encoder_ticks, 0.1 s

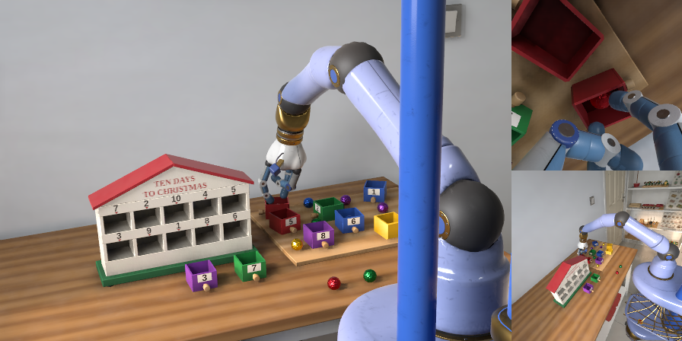R joints -10 51 -11 66 17 51 -27, 702 63 59, 22 9 -97, 90 37 23, 33, tips 0 29 102, 20 11 149, -20 11 149. Torso joints 474. Base. Camera -856 625 683, 90 -29 -32, -32 -95 -5
1933,2631,1920,2804,2237,2627,1738,33,0,29,102,20,11,149,-20,11,149,474,0,0,2048

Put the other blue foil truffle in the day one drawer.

1962,2631,1920,2783,2237,2650,1722,36,0,29,103,21,12,149,-22,13,148,474,0,0,2048
